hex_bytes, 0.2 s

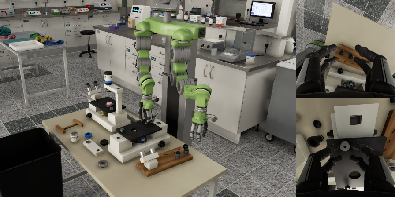R 3 821 1581, 0 100 0, 60 0 -80, 30, tips 18 -24 147, 18 23 147, -18 19 145, -18 -19 145. L 286 790 1348, -1 100 0, -53 0 -85, 45, tips 19 31 146, 18 -30 147, -18 -31 146, -18 30 147. Base. Camera 976, 1 39 92, 100 -2 0

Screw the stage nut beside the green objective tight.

81885E7FF8017FE2A9C2380080080080080080080080F8068007F4801800800800800800800A4D800800800800800800800800800800800800800800800
